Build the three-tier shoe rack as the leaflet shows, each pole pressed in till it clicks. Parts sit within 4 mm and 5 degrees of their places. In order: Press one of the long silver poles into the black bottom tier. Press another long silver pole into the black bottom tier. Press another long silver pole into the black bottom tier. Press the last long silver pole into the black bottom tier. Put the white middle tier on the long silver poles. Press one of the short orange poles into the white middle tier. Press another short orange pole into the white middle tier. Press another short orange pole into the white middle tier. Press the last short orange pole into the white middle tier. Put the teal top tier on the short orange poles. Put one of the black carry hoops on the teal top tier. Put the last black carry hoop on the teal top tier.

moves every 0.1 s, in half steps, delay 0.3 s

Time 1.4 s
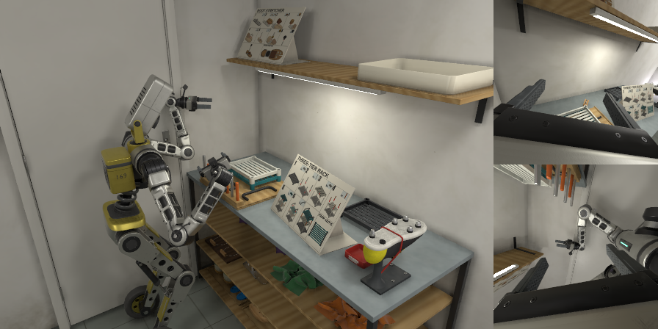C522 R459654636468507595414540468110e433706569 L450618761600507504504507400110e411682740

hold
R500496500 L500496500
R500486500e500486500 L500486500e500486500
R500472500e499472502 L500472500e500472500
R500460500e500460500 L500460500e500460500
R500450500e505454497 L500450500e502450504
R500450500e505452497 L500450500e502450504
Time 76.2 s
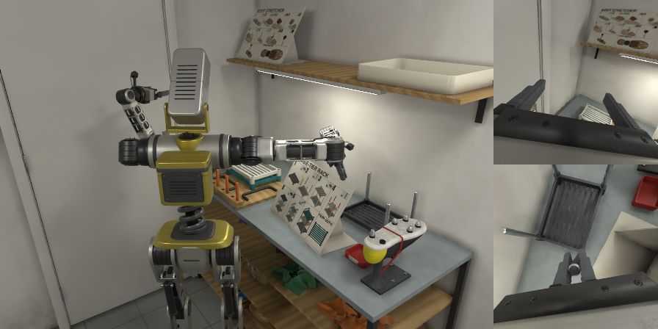C522 R609681635535592482454500411015e579620575 L399584688546507588588507453110e397648644

R499502502500500500500
hold
R500500500
hold
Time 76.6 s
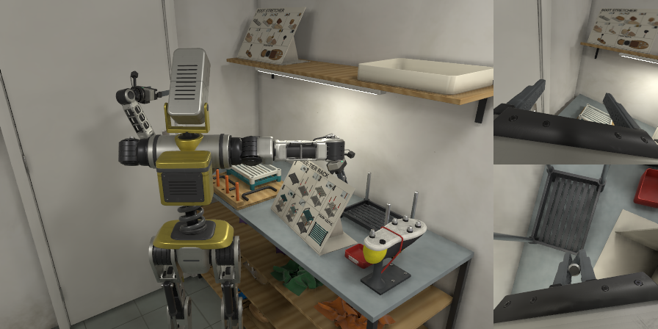C522 R610687633535592482453500412015e579620574 L399584688546507588588507453110e397648644

hold
R500502500
R500506500
R500510500
R500510500
R498510499
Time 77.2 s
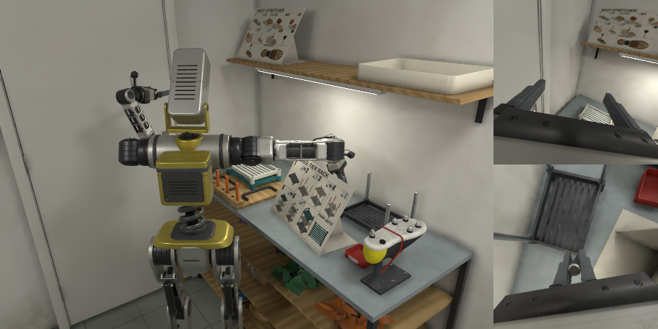C522 R610688634535592482453500412015e579621575 L399584688546507588588507453110e397648644

R498510499
R499512502
R499512502
R500510500
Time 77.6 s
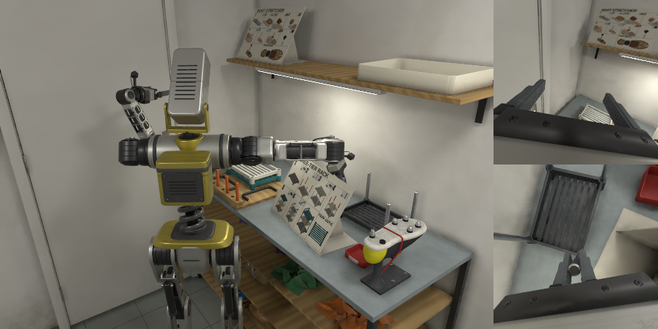C522 R609690633535592482453500412015e579621575 L399584688546507588588507453110e397648644

R500510500
R500510500
R500510500
R500510500
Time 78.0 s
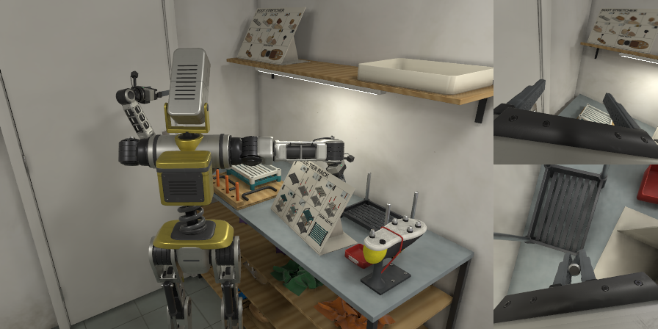C522 R609692634535592482453500412015e579622575 L399584688546507588588507453110e397648644

R500510500
R500510500
R500510500
hold
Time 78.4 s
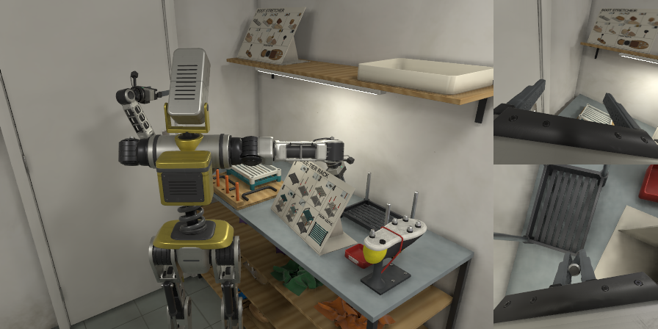C522 R609694634535592482453500412015e579622576 L399584688546507588588507453110e397648644

R500504500
R500502500
hold
hold
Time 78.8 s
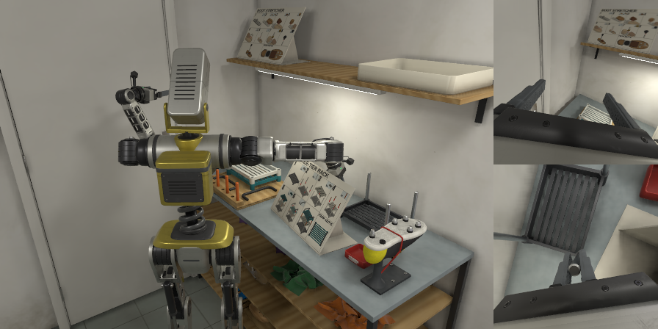C522 R609695634535592482453500412015e579623576 L399584688546507588588507453110e397648644

R500502500500500500527
hold
hold
hold
R500496500
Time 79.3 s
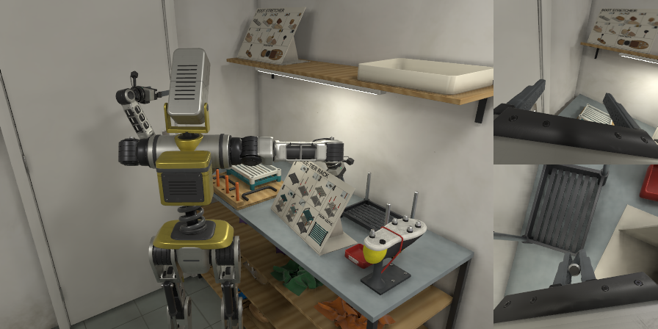C522 R609695634535592482453500412017e579623576 L399584688546507588588507453110e397648644

R500478500
R500456500500500500494
R500438503
R499430507
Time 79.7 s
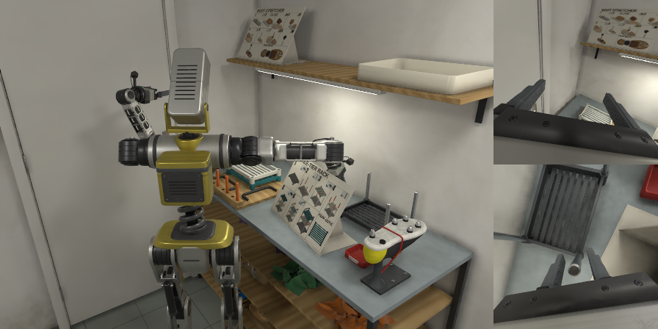C522 R609695634535592481453500412042e579622576 L399584688546507588588507453110e397648644

R491434529500496500500
R483444556500492500500
R475458581500486497500e492534563
R471470595500480497500e486530577
